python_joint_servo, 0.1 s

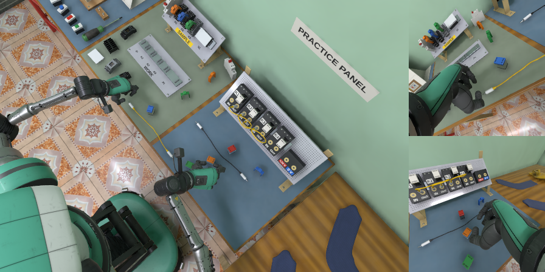R joints 66 32 -66 119 17 -103 126, 537 -54 119, 45 35 -82, 63 -78 1, 11, tips 17 29 106, 17 65 108, 7 43 74, -10 40 66, -21 39 60. L joints -5 65 15 121 55 -67 22, 469 373 50, 1 -1 -100, -100 2 -1, 11, tips 17 -28 106, 18 -66 108, 6 -43 74, -10 -40 66, -22 -39 59. Torso joints 217. Base. Camera 382 -212 1125, 19 23 -95, 77 -64 0
right.servo_j([1.159, 0.554, -1.143, 2.084, 0.290, -1.804, 2.207])
right.gripper.move(0.011)
right.move_thumb(0.017, 0.029, 0.106)
right.move_index(0.017, 0.065, 0.108)
right.move_middle(0.007, 0.043, 0.074)
right.move_ring(-0.010, 0.040, 0.066)
right.move_little(-0.021, 0.039, 0.060)
left.servo_j([-0.086, 1.128, 0.256, 2.106, 0.962, -1.163, 0.389])
left.gripper.move(0.011)
left.move_thumb(0.017, -0.028, 0.106)
left.move_index(0.018, -0.066, 0.108)
left.move_middle(0.006, -0.043, 0.074)
left.move_ring(-0.010, -0.040, 0.066)
left.move_little(-0.022, -0.039, 0.059)
torso.move(0.217)
base.move(0.000, 0.000, 0.000)

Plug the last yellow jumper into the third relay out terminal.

right.servo_j([1.159, 0.554, -1.144, 2.083, 0.289, -1.804, 2.208])
right.move_thumb(0.017, 0.028, 0.106)
right.move_index(0.018, 0.065, 0.108)
right.move_middle(0.006, 0.043, 0.073)
left.servo_j([-0.089, 1.127, 0.257, 2.105, 0.962, -1.165, 0.386])
left.move_thumb(0.017, -0.029, 0.106)
left.move_ring(-0.010, -0.040, 0.065)
left.move_little(-0.022, -0.039, 0.060)
